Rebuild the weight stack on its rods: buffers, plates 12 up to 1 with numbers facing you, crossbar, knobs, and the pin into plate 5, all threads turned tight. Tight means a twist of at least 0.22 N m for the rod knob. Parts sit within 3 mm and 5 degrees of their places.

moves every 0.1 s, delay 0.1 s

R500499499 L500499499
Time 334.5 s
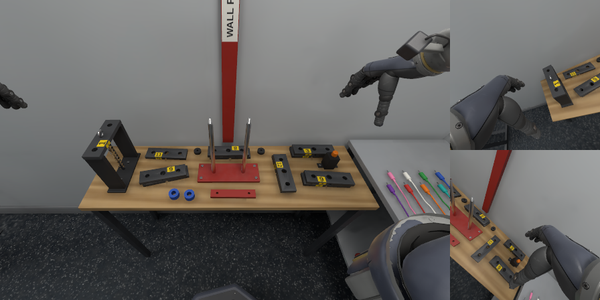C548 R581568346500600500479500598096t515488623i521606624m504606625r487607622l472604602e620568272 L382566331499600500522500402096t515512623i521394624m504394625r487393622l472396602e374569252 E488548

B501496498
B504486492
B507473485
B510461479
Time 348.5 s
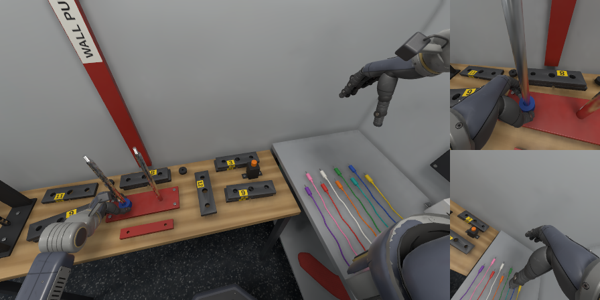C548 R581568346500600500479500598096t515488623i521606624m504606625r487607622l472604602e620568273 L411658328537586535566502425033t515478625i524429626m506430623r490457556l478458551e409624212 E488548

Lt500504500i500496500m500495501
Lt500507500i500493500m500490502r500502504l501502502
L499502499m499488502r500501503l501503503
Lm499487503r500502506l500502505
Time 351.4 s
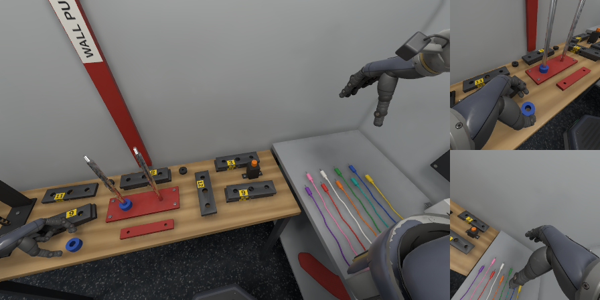C548 R581568346500600500479500598096t515488623i521606624m504606625r487607622l472604602e620568273 L380652296553585497494500400049t515486625i524421626m506421626r490460566l478461560e386600205 E488548

L502514500
L502514500
L501514499
L500511499
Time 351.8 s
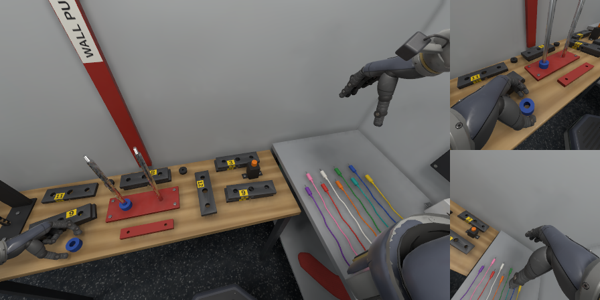C548 R581568346500600500479500598096t515488623i521606624m504606625r487607622l472604602e620568273 L381659296553585497494500400050t515486625i524421626m506420626r490460566l478461560e388603207 E488548

L500506499
hold
hold
Lt500491500i500509500m499508500
Lt500488500i500512500m499512500
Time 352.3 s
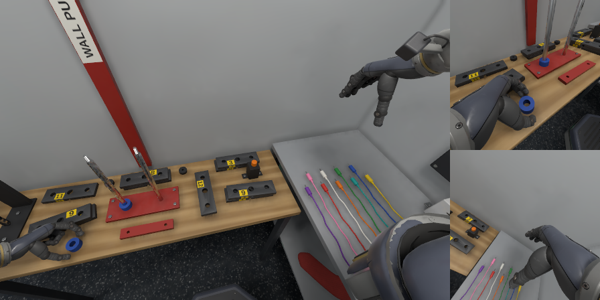C548 R581568346500600500479500598096t515488623i521606624m504606625r487607622l472604602e620568273 L380661296553585497494500400050t515486625i524421626m507420625r490460566l478461560e388604207 E488548

Lt500488500i500513500m500512500
Lt500490500i500507500m500511500
Lt500497499i499503499m500501499
Lt501489497i499505498m499503498r500500498l501499498
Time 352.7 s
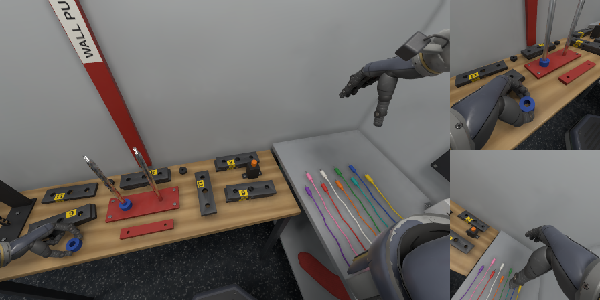C548 R581568346500600500479500598096t515488623i521606624m504606625r487607622l472604602e620568273 L380660296553585498495501400031t515477625i524432626m507430626r490460566l478461560e388604207 E488548

Lt501482495i498509497m499506497r500500497
Lt501482495m499508498l501500497
L500497499t502481495i499512497m499510497r500500497l500500498
L500491499r500500497l500500498
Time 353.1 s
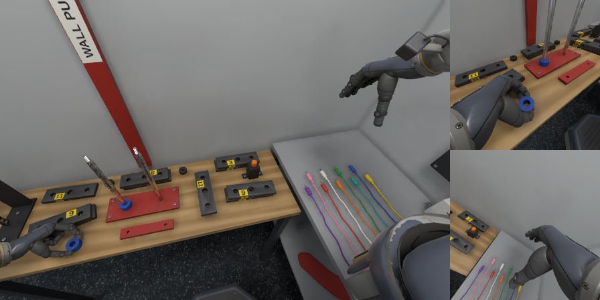C548 R581568346500600500479500598096t515488623i521606624m504606625r487607622l472604602e620568273 L380661296553585497494500400030t515476624i524431626m506429625r490460563l479461557e388604207 E488548

L501480500t501484496i499510498m500508498r500500497l500500498e495490494
L504468502500499500500t501487497i499508498m500506499r500500497l501499498e493485491
L510459505500497500500l500499498
L516454508500495500500r499499498l500499498
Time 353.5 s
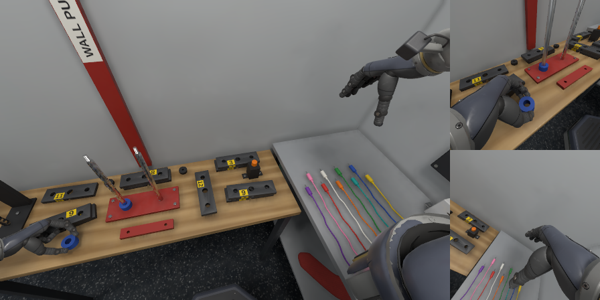C548 R581568346500600500479500598096t515488623i521606624m504606625r487607622l472604602e620568273 L382650297553585498496500400030t515476624i524432626m506430625r491460559l479460554e386598203 E488548

L519453511500495500500m500506498r499499498l500500498
L519453512500495500500t501484496i499509498m500507498l500499498e492481495
L520453512500494499500t502482495i498510497m500508497r500499499e490478496
L520454511500494499500t502480495i498511497m499509497l500499499e490478499
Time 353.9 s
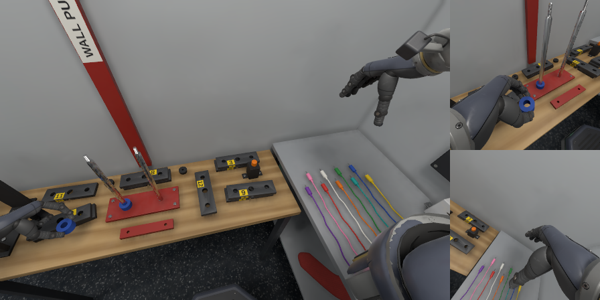C548 R581568346500600500479500598096t515488623i521606624m504606625r487607622l472604602e620568273 L389632301552585501503500400030t515476624i524432626m507430625r490459557l478459552e384593201 E488548

L520454511500495500500t502483496i499509498m499507498r500498499e490479502
L520453511500494500500t502485496i499508498e489476505
L520454511500494499500t501486497m500506498e488472506
L519454511500495499500t501484496i499509498m500507498e488471509
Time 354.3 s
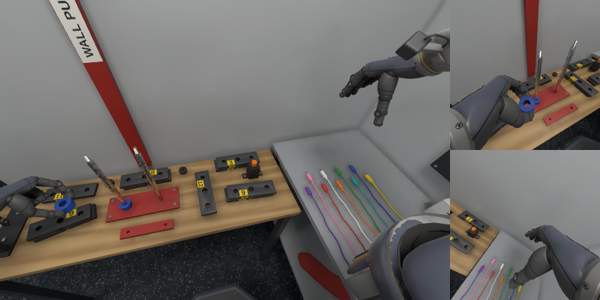C548 R581568346500600500479500598096t515488623i521606624m504606625r487607622l472604602e620568273 L398611307552585506512500401030t515476624i524432626m506430625r490457556l478458551e379582201 E488548

L520454512500494499500t501486497i499508498m500506498e489470512
L522455513500494499500e490468514
L527462516501494500500t501485497e491466519
L533472520501493500500t501486497e490467525
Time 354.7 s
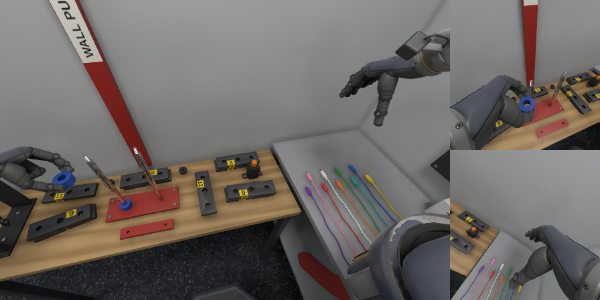C548 R581568346500600500479500598096t515488623i521606624m504606625r487607622l472604602e620568273 L407591313552585510521499402030t515477624i524432626m506430625r490457556l478458551e374569207 E488548

L539485524500493499500e492470532
L542497526500494499500e494471537
L542503526500494500500e497471542
L541505525500494500500t501485496e500474546
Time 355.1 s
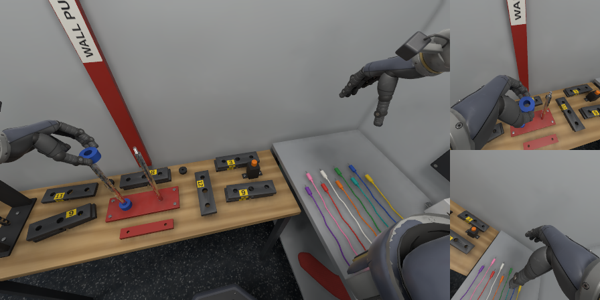C548 R581568346500600500479500598096t515488623i521606624m504606625r487607622l472604602e620568273 L423583324550585516530500405030t515477624i524432626m506430625r490457556l478458551e371554220 E488548

L535505521500495499500t502483496i499509498m500507498e502485543
L525503515500496499500t502481495i499510497m500508497e501501534
L513501508t501483496i499509498m500507498e501509523
L504500502501499500500t501486497i499508498m500506498
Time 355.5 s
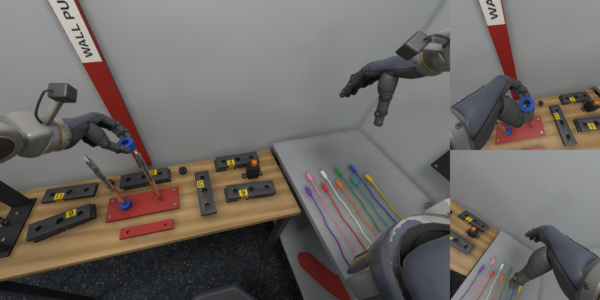C548 R581568346500600500479500598096t515488623i521606624m504606625r487607622l472604602e620568272 L438586333549585519536499407030t515476624i524432626m507430625r490457556l478458551e371547238 E488548

hold
hold
hold
hold
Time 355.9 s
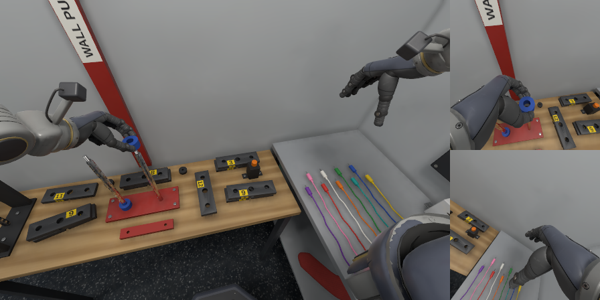C548 R581568346500600500479500598096t515488623i521606624m504606625r487607622l472604602e620568273 L440586334549585520537500407030t515477624i524432626m507430625r490457556l478458551e372549241 E488548

L500507500
L500514501501500501500
L500517500
L500519499
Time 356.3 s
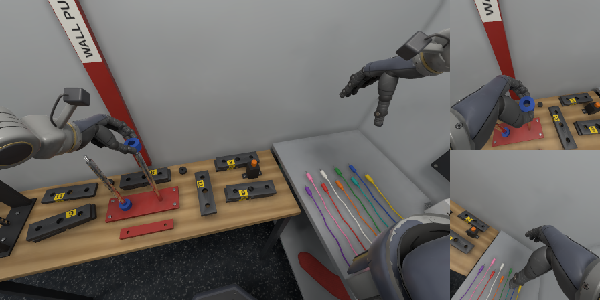C548 R581568346500600500479500598096t515488623i521606624m504606625r487607622l472604602e620568272 L440589335549585520537501407030t515477624i524432626m507430625r490457556l478458551e371551241 E488548

L500519499
L500518499e500508502
L499521499
L499526499
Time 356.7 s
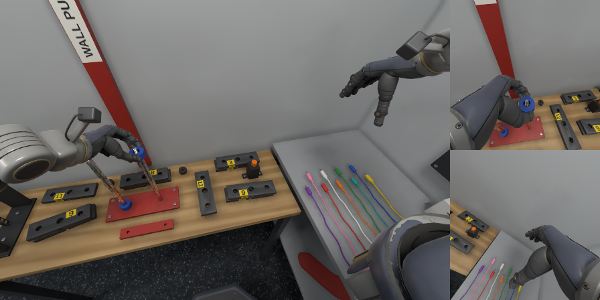C548 R581568346500600500479500598096t515488623i521606624m504606625r487607622l472604602e620568273 L440597335548585520537501407030t515477624i524432625m507430625r490457556l478458551e371555242 E488548

L499537499
L499547499e502531502
L499551500e503534500
L499552499t502484496m499506498e506538499
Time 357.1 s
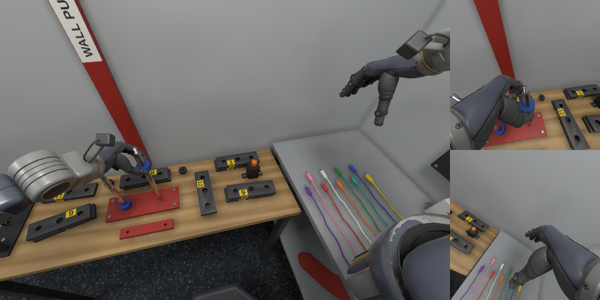C548 R581568346500600500479500598096t515488623i521606624m504606625r487607622l472604602e620567273 L440613335549585520537501407030t515477624i524432625m507430625r490457556l478458551e371566242 E488548

L499553499t501485497m499505499e508540497
L499553499e511540496
L499551499t501483496m500506498e512537495
L499548499t502481495i499509498m500507498e512532495
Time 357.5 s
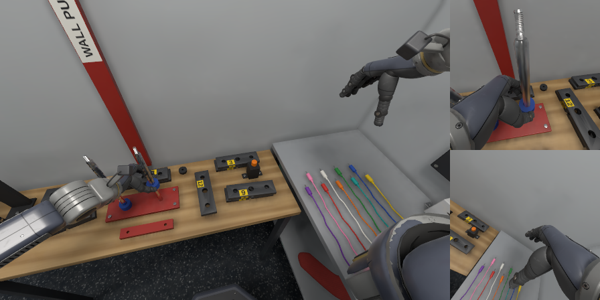C548 R581568346500600500479500598096t515488623i521606624m504606625r487607622l472604602e620568273 L440637335549585520537501407030t515477625i524432625m506431625r490457556l478458551e374584240 E488548

L499537499t502479495i499510498
L499526499
L499517499t501483496i498509498m500506498
L499511499t501486497i498507498m500505498
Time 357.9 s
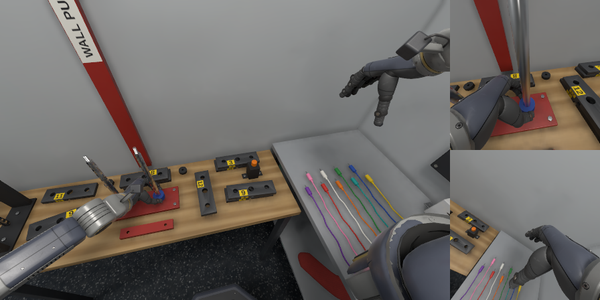C548 R581568346500600500479500598096t515488623i521606624m504606625r487607622l472604602e620568273 L440656335549585520537501407030t516477625i524432626m506430625r490457556l478458551e379596237 E488548

L499505500
Lt501484496i499508498
Lt501482496i499509498m499506499
Lt501480495
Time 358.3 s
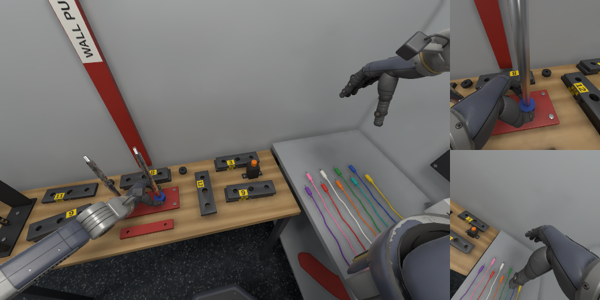C548 R581568346500600500479500598096t515488623i521606624m504606625r487607622l472604602e620568273 L440657335549585521537502407030t516477625i524432626m506431625r490457556l478458551e380597237 E488548

L499502499t501479494i499510497m499507498
hold
Lt500485496i499507498m500505498
Lt500495499i500502500m500502500
Lt500501500i500499500m500499500
Lt500502500i500498500m500498500
Lt500503500i500497500m500496501
Lt500503500i500496500m500495501
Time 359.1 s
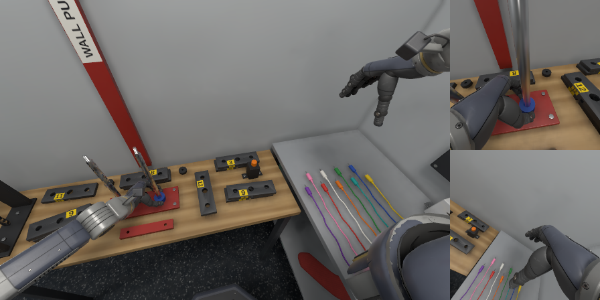C548 R581568346500600500479500598096t515488623i521606624m504606625r487607622l472604602e620568273 L440657335549585521537502407033t516479625i524431626m507431624r490457556l478458551e380597237 E488548

Lt499511500i500487500m499484502r500502504l501502502
Lt499515500i500483500m499475501r500501503l500501503
Lt499511500m499473501r500502506l501502505
Lm498479500r500501505l500501503
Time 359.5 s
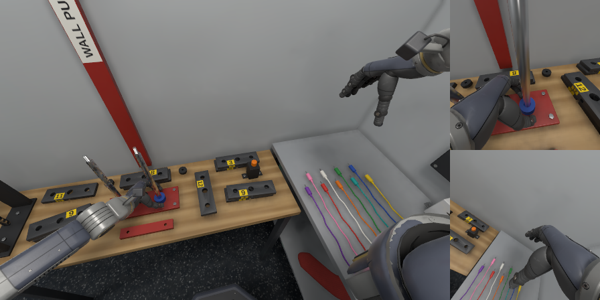C548 R581568346500600500479500598096t515488623i521606624m504606625r487607622l472604602e620568273 L440657335548585521537502407056t515490625i524418626m507420624r490458559l478459553e380597237 E488548

Lm498487500r500500504
Lm500504501r500500502l500500502
Lm501511501r500500502
L501499499m501511501
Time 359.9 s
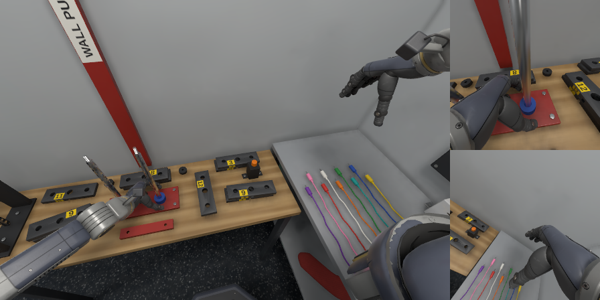C548 R581568346500600500479500598096t515488623i521606624m504606625r487607622l472604602e620568272 L440658335548585520537501407074t515495625i524412626m505400625r490459564l478461556e380597237 E488548

Lt500498500m501500500r500500502l501500502
Lt501491500i499504500m500502500r500500499l501500501
Lt501490500i499505500m499502500r500500497l500500498
Lt500491500m499505500e505510495
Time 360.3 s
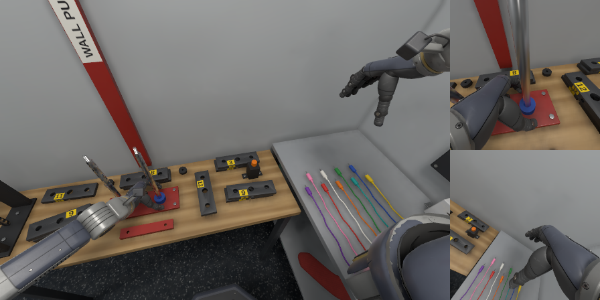C548 R581568346500600500479500598096t515488623i521606624m504606625r487607622l472604602e620568273 L440658335548585521537501407063t515490625i524414626m507407625r490459565l479461559e380598237 E488548

Lt499507500i500496500r500500502l500500501e512521488
Lm500505500r500500502l501501502e516525486
Lr500500502l500500502e519526486
Lm500505500r500500501l500500501e522526487
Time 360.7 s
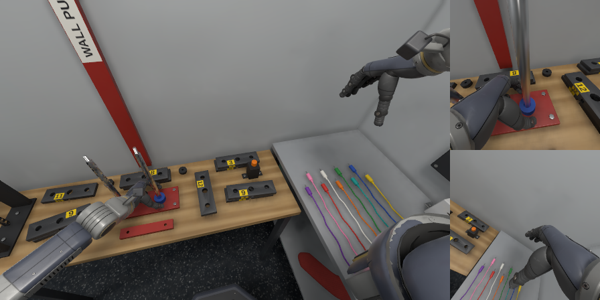C548 R581568346500600500479500598096t515488623i521606624m504606625r487607622l472604602e620568273 L440658335548585521537502407067t515493625i523412626m507409625r490460565l479461559e386608231 E488548

Lm499505500e524526488
Le526526489
Lm499506500e529525490
Le531524492
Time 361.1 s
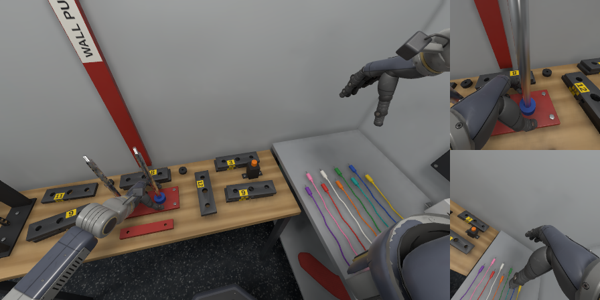C548 R581568346500600500479500598096t515488623i521606624m504606625r487607622l472604602e620567273 L440657335548585521537502407069t515495625i523411626m507410625r490460566l478461559e398619225 E488548

Le533523494
L500495498m499507500e525516497
L499486497m499507499e509505501
L493478495m500508499
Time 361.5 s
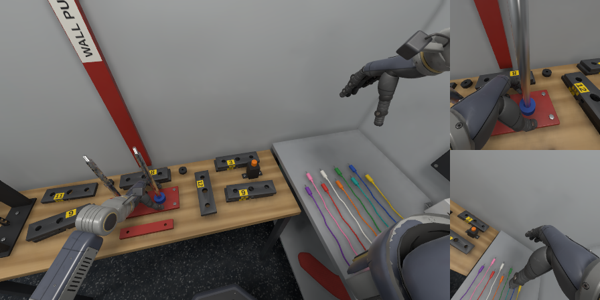C548 R581568346500600500479500598096t515488623i521606624m504606625r487607622l472604602e620567272 L440656335548585520537501407067t515495625i523411626m506413626r490460566l478461559e408626223 E488548

L485474492499501501500m501498500
L487477487498505502500m501496501
L498484483496511504500
L504489482495514505500m500498500
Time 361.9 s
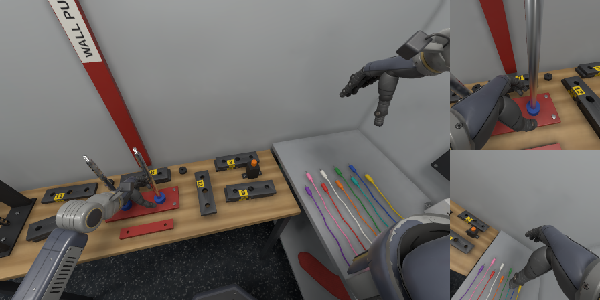C548 R581568346500600500479500598096t515488623i521606624m504606625r487607622l472604602e620568273 L436647332547586517534500406067t515495625i523411626m506414625r490460566l479461559e403622223 E488548

L510492482494516505500
L512493482494516506500
L515493481494517506500i501503500
L519492480493518505500i502511501e481481516
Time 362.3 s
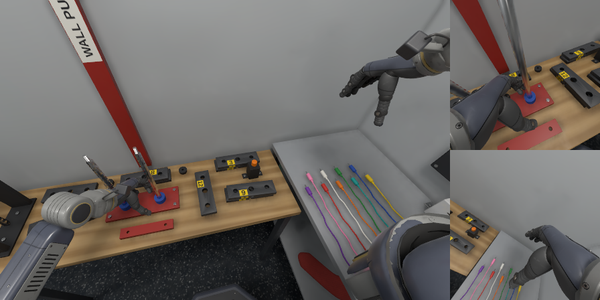C548 R581568346500600500479500598096t515488623i521606624m504606625r487607622l472604602e620568272 L438643323540592498511493401074t515495625i520399623m506412625r490460566l479461559e392613227 E488548

L523491478493518505500i504519503
L528491475494520505500i507526505
L532490472494522504500i511533508
L537490471495524503500i515543510m501501500
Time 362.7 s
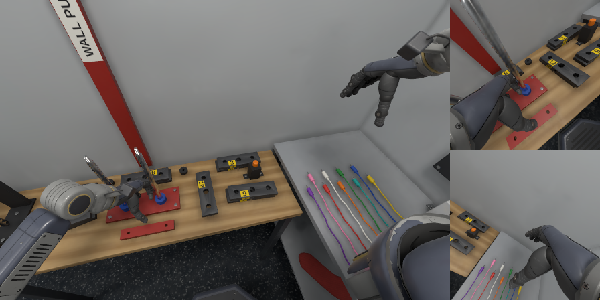C548 R581568345500600499479501598096t515488623i521606624m504606625r487607622l472604602e622568270 L441642316529594483496484401084t515495625i510381615m504411625r490460566l479461559e388607231 E488548

L545491470497528502500i517548511
L546494478498530502500i512536505
L522498496500523505500i501499501m501500500
L514502504502520504500i499489501e499490526
